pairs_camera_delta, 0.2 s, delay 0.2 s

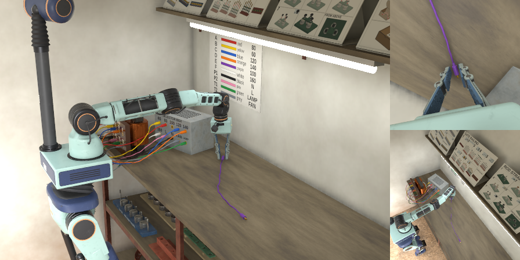R 134 118 2632, 7 92 38, -98 0 17, 25. Base. Camera 966, -1 -95 -31

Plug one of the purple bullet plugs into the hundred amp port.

position x=+0 y=+4 z=+3 rotation rx=+0.0 ry=-0.5 rz=-0.2 grip=-24 | base forward=+0 left=+0 turn_left=+0.0
